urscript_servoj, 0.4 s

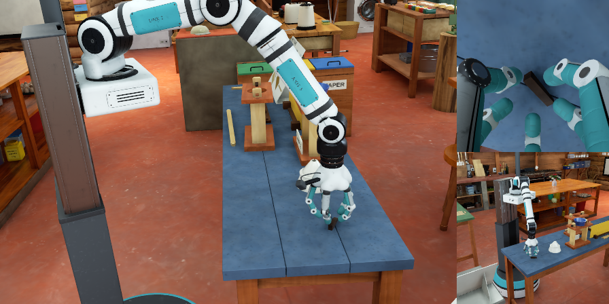R joints 40 71 74 0 34 -80, 532 -394 49, 1 -1 -100, 76 65 0, 46, tips 0 -31 147, 30 -10 146, 18 25 146, -18 25 147, -29 -9 146. Torso joints 887. Base. Camera -81 -1276 713, 32 86 -40, 92 -38 -7
servoj([0.6948, 1.2425, 1.2900, -0.0069, 0.5946, -1.3949])
rq_move(181)
set_thumb([0.000, -0.031, 0.147])
set_index([0.030, -0.010, 0.146])
set_middle([0.018, 0.025, 0.146])
set_ring([-0.018, 0.025, 0.147])
set_little([-0.029, -0.009, 0.146])
set_torso([0.887])
set_base([0.000, 0.000, 0.0000])

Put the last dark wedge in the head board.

servoj([0.7018, 1.2692, 1.2571, 0.0027, 0.6075, -1.3900])
rq_move(180)
set_index([0.030, -0.009, 0.146])
set_little([-0.029, -0.010, 0.146])
set_base([0.000, 0.000, -0.0001])
